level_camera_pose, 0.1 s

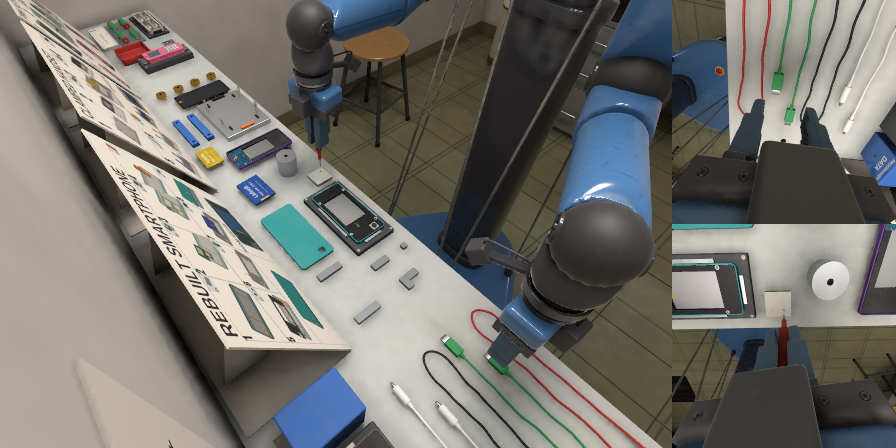R -48 505 629, 0 100 0, -75 0 67, 13. L 222 503 199, 0 100 0, -78 0 -62, 43. Base. Camera 605, -2 78 63, 100 2 0
R488626407500600500425500567013 L555626300500600500422500438043 B500500500

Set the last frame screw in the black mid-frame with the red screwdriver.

R488628407500600500426500567000
